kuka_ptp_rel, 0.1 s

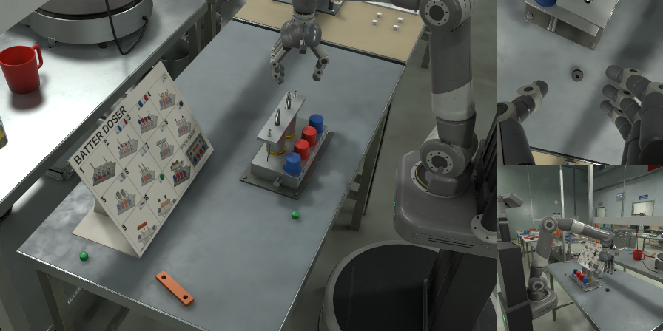R joints 23 9 -7 100 -22 83 -62, 490 -232 964, 2 1 -100, 99 14 2, 81, tips 0 -60 176, 30 44 178, 0 44 178, -30 45 178. Torso joints 574. Base. Camera 352 1274 2017, 13 -71 -69, -98 -20 3

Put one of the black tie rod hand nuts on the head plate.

PTP_REL {A1 0.82, A2 1.39, A3 -0.15, A4 1.30, A5 1.70, A6 -3.47, A7 -1.65}
GRIP(62.1)
SET_thumb({thumb_x 0.0, thumb_y 2.8, thumb_z 0.0})
